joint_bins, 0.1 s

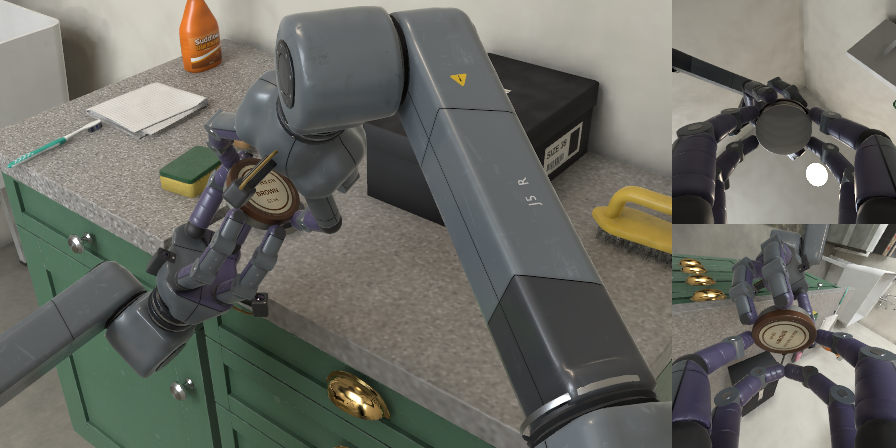R joints 58 34 -51 105 -110 68 142, 616 102 234, 36 62 -70, -21 78 58, 72, tips 22 -45 176, 22 46 176, -22 7 167, -22 -7 167. L joints 0 6 6 91 150 -79 147, 592 116 207, 22 -55 81, 76 62 21, 62, tips 22 40 176, 22 -41 176, -22 -43 176, -22 40 176. Torso joints 662. Camera 93 -445 658, 62 57 -54, 66 -75 -4

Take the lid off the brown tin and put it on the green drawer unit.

128 128 128 128 128 128 128 97 128 128 128 128 128 128 128 128 128 128 128 128 128 128 128 128 128 128 128 81 128 128 128 128 129 127 128 129 127 128 127 127 128
